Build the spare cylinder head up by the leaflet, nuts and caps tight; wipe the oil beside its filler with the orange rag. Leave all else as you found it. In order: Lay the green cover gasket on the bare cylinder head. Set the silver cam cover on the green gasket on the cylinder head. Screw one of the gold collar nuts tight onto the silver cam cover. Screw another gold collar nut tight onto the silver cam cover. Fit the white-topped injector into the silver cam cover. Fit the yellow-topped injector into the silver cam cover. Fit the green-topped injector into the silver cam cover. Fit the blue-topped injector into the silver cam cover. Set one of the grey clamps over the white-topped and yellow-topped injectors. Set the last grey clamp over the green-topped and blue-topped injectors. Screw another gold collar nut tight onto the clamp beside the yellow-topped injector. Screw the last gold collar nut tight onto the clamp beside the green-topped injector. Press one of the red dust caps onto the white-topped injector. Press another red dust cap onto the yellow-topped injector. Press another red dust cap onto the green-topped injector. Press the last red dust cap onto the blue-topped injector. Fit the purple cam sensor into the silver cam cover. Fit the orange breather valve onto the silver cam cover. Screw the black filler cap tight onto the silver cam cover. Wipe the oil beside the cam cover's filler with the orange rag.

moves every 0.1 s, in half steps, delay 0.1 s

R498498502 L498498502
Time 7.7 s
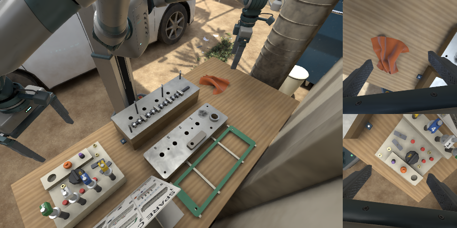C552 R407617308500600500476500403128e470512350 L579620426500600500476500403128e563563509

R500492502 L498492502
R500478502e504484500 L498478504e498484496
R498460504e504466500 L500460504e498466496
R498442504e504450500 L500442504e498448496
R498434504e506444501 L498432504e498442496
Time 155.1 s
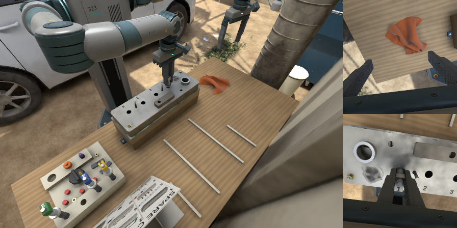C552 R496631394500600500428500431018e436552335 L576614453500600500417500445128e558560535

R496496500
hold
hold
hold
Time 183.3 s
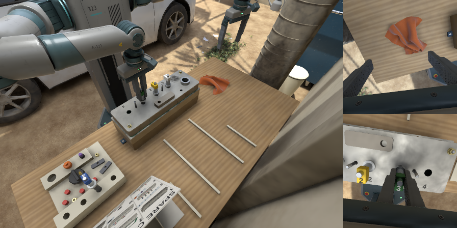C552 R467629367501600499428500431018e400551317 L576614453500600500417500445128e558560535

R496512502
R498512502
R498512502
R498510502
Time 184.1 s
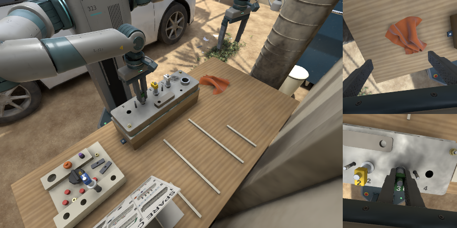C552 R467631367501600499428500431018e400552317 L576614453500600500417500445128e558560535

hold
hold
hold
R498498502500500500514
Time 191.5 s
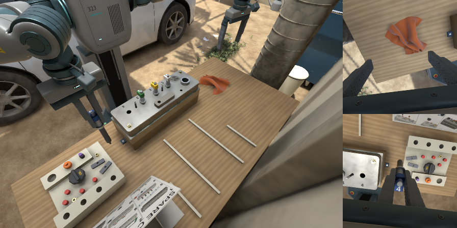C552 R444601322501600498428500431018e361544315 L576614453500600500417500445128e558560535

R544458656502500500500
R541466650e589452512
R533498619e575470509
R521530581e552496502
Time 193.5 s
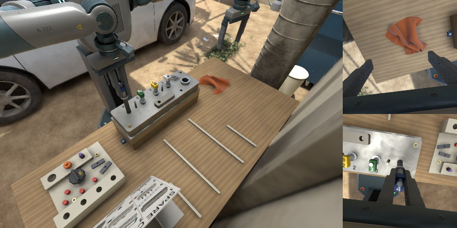C552 R454611354500600499428500431018e378544314 L576614453500600500417500445128e558560535

R498542500
R496538500
R496534502
R496530502
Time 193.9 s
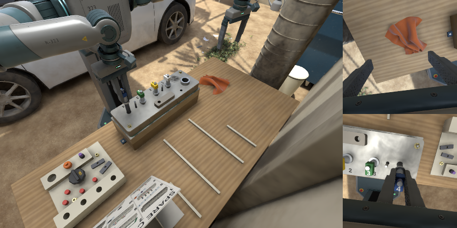C552 R454618354500600499428500431018e379548313 L576614453500600500417500445128e558560535

R498530502
R498534500
R498536500e502518496
R498534500e506514499
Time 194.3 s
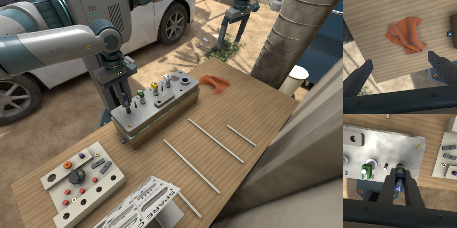C552 R454624354500600499428500431018e379551313 L576614453500600500417500445128e558560535

R498524502
hold
hold
hold
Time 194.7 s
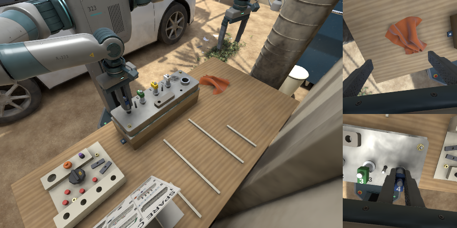C552 R454629354500600499428500431018e380552313 L576614453500600500417500445128e558560535

hold
hold
R496496500
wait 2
R496500500
R496504500
R496508500
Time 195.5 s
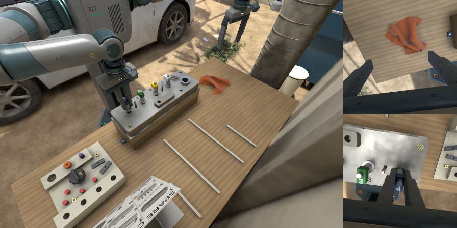C552 R453629354500600499428500431018e379553313 L576614453500600500417500445128e558560535

R496510500
R498512500
R498512502
R498510502
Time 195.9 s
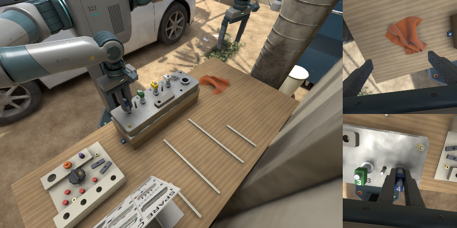C552 R453631353500600500428500431018e379554312 L576614453500600500417500445128e558560535

R498496500
hold
R496496500
hold
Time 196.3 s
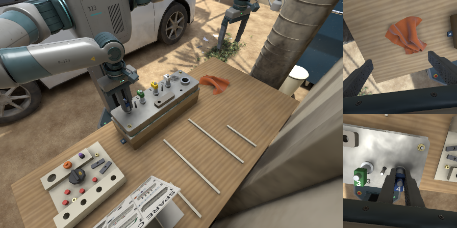C552 R453631353500600500428500431018e379554312 L576614453500600500417500445128e558560535

hold
hold
R498496502500500500514
R498498500
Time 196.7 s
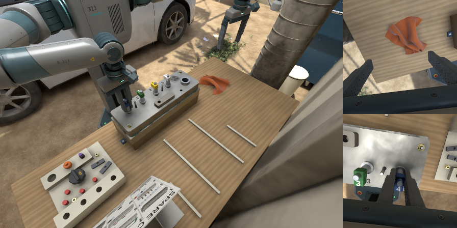C552 R453631353501600500428500431020e379554312 L576614453500600500417500445128e558560535

hold
R498484500
R496454502
R498426502
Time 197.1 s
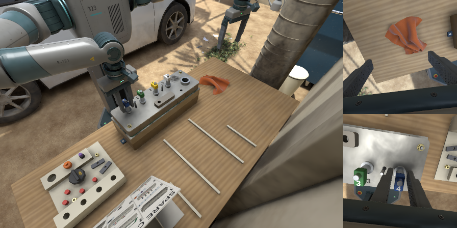C552 R453630353500600500428500431032e379553313 L576614453500600500417500445128e558560535

R496408502
R496402502
R496396500
R487420488500488500500
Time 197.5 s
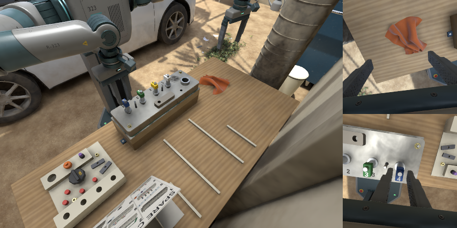C552 R453616354501600500428500431032e378545314 L576614453500600500417500445128e558560535

R473462471500470500497e466490502
R454518446500448500500e438528493
R440564427500432500500e421558489
R429594415500420500500e409578489
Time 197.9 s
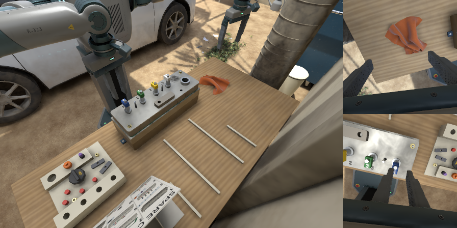C552 R449610348501600500441500419029e369547313 L576614453500600500417500445128e558560535

R426606411500416500500e408578495
R426610411500414500500
R426610411498412500500
R426610411498412500500
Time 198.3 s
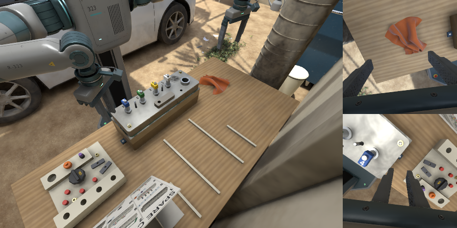C552 R438628334501600501484501401029e353559313 L576614453500600500417500445128e558560535

R426610411498412500497
R426610409498412500500
R428608411498412500500
R438610424498426500500e456538513
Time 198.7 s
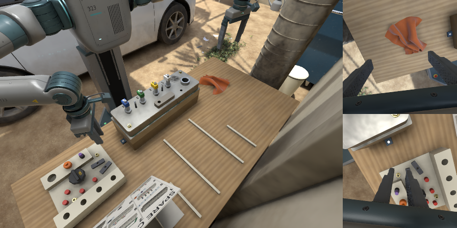C552 R427646319500600501533500406026e341569315 L576614453500600500417500445128e558560535

R456610447498446500500e483530506
R473588471498470500500e498524502
R487554486e506516499
Re506508499
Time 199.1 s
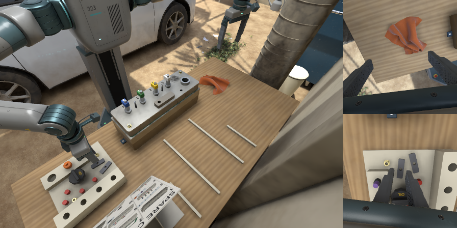C552 R420663310500600500559500419026e338573316 L576614453500600500417500445128e558560535

hold
hold
hold
hold
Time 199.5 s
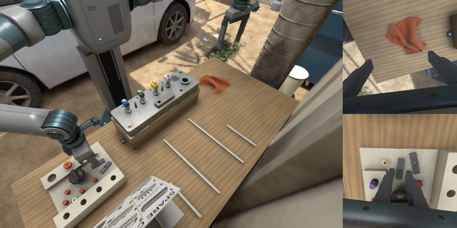C552 R419664309500600500559500420026e338573316 L576614453500600500417500445128e558560535

hold
R500498502
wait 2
R500500502
R500518502
R500536500
R500544500
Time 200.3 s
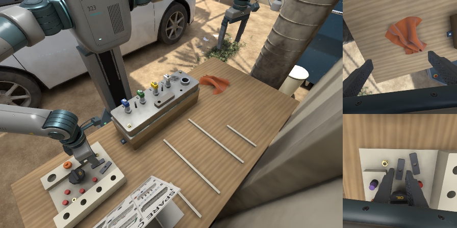C552 R420667310500600500559500420026e338574316 L576614453500600500417500445128e558560535

R500540500500498500500
R498532502
R500526502
R498518502
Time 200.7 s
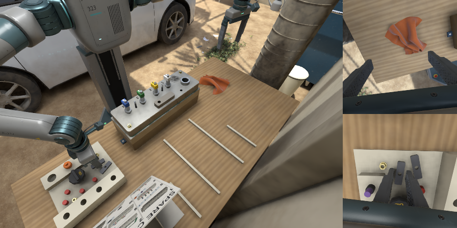C552 R420673309500600500560500420026e340577316 L576614453500600500417500445128e558560535

hold
hold
R500498502500500500474
R500498502
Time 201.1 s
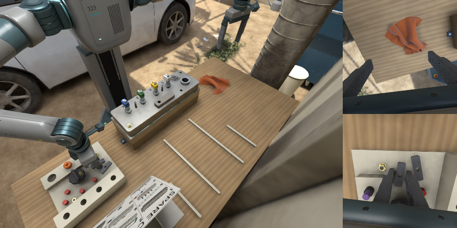C552 R420674309500600500560500420018e340577316 L576614453500600500417500445128e558560535

hold
hold
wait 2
R498462500
R498426500
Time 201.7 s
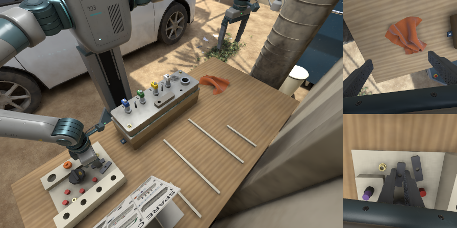C552 R420673310500600500560500420017e340577316 L576614453500600500417500445128e558560535

R500392500
R498382502
R498378502
R498376502e492454503 Le500500498
